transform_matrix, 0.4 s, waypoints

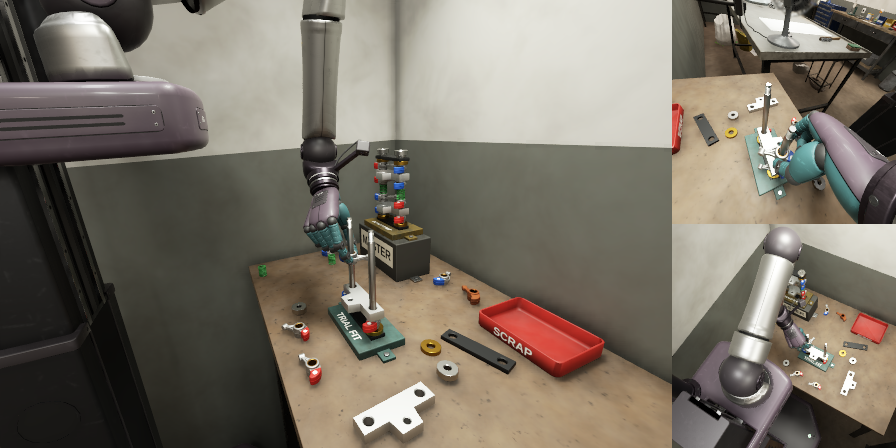R 373 -16 138, 32 -26 -91, -66 -75 -2, 8, tips 15 32 124, 16 63 125, 7 45 63, -10 42 56, -22 41 51. Base. Camera 165 -512 372, 33 89 -30, 93 -36 -6
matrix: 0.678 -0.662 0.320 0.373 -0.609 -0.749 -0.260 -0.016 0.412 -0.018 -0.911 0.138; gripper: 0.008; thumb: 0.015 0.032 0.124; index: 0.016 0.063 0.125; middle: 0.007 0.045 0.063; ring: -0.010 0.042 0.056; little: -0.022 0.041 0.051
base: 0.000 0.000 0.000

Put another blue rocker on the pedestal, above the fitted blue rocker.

matrix: 0.677 -0.661 0.322 0.373 -0.610 -0.750 -0.257 -0.016 0.412 -0.022 -0.911 0.087; gripper: 0.000; thumb: 0.016 0.047 0.119; index: 0.018 0.050 0.121; ring: -0.011 0.042 0.056; little: -0.021 0.041 0.051
